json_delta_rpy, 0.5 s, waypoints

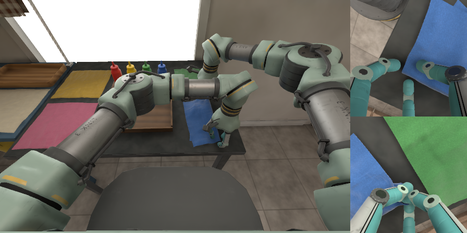R 641 -145 31, 9 -1 -100, 51 -86 5, 10, tips 0 -1 146, -13 1 140, -20 13 145. L 400 -173 17, -8 2 -100, 47 88 -2, 31, tips 0 22 147, 20 -11 147, -22 -13 147. Base. Head 0 50. Camera 103 -2 509, 64 0 -77, 0 -100 0

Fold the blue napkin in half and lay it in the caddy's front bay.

{"right": {"position": {"x": 0.2, "y": -0.1, "z": -0.1}, "grip": 0.08, "thumb": {"thumb_x": 0.0, "thumb_y": 10.3, "thumb_z": -6.0}, "index": {"index_x": -0.2, "index_y": -9.5, "index_z": -2.8}, "middle": {"middle_x": 6.9, "middle_y": -4.9, "middle_z": -3.4}}, "left": {"position": {"x": 3.5, "y": 8.5, "z": -2.4}, "rotation": {"roll": 0.3, "pitch": 0.3, "yaw": 0.1}, "grip": 0.07, "thumb": {"thumb_x": 0.0, "thumb_y": -10.8, "thumb_z": -2.3}, "index": {"index_x": -11.4, "index_y": 6.6, "index_z": -3.0}, "middle": {"middle_x": 11.9, "middle_y": 6.8, "middle_z": -3.6}}, "base": {"forward": -0.1, "left": 0.0, "turn_left": 0.0}}
